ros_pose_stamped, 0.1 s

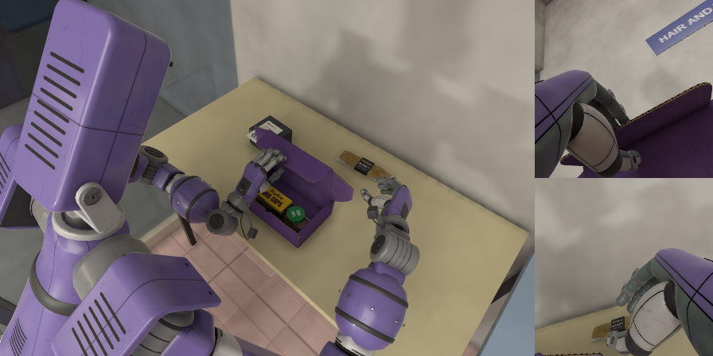R 625 -220 242, 29 81 -50, 96 -24 17, 32, tips 15 23 124, 21 70 125, 4 70 126, -13 71 122. L 527 8 217, 99 0 -14, -14 -5 -99, 32, tips 15 -26 124, 20 -72 125, 4 -73 125, -13 -73 121. Base. Camera 102 -414 893, 42 47 -77, 73 -68 -2
right_pose: {position: {x: 0.6253, y: -0.2195, z: 0.2421}, orientation: {x: -0.658, y: -0.563, z: -0.435, w: 0.246}}
right_gripper: {position: 0.0321}
right_thumb: {thumb_x: 0.0151, thumb_y: 0.0232, thumb_z: 0.1242}
right_index: {index_x: 0.0211, index_y: 0.0704, index_z: 0.1252}
right_middle: {middle_x: 0.0037, middle_y: 0.0701, middle_z: 0.1255}
right_ring: {ring_x: -0.0127, ring_y: 0.0707, ring_z: 0.1217}
left_pose: {position: {x: 0.5273, y: 0.0081, z: 0.2166}, orientation: {x: -0.549, y: 0.519, z: -0.474, w: 0.452}}
left_gripper: {position: 0.0317}
left_thumb: {thumb_x: 0.0152, thumb_y: -0.0259, thumb_z: 0.1242}
left_index: {index_x: 0.0203, index_y: -0.0724, index_z: 0.1246}
left_middle: {middle_x: 0.0040, middle_y: -0.0729, middle_z: 0.1254}
left_ring: {ring_x: -0.0125, ring_y: -0.0726, ring_z: 0.1215}
base: {forward: 0.0000, left: 0.0000, turn_left: 0.000}

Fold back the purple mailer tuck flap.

right_pose: {position: {x: 0.6251, y: -0.2192, z: 0.2422}, orientation: {x: -0.658, y: -0.563, z: -0.435, w: 0.246}}
right_thumb: {thumb_x: 0.0143, thumb_y: 0.0234, thumb_z: 0.1242}
right_index: {index_x: 0.0211, index_y: 0.0706, index_z: 0.1252}
right_ring: {ring_x: -0.0127, ring_y: 0.0714, ring_z: 0.1217}
left_pose: {position: {x: 0.5105, y: 0.0394, z: 0.2190}, orientation: {x: -0.578, y: 0.534, z: -0.484, w: 0.383}}
left_gripper: {position: 0.0344}
left_thumb: {thumb_x: 0.0152, thumb_y: -0.0229, thumb_z: 0.1242}
left_index: {index_x: 0.0213, index_y: -0.0704, index_z: 0.1246}
left_middle: {middle_x: 0.0040, middle_y: -0.0729, middle_z: 0.1244}
left_ring: {ring_x: -0.0125, ring_y: -0.0740, ring_z: 0.1206}
base: {forward: -0.0001, left: 0.0001, turn_left: 0.000}
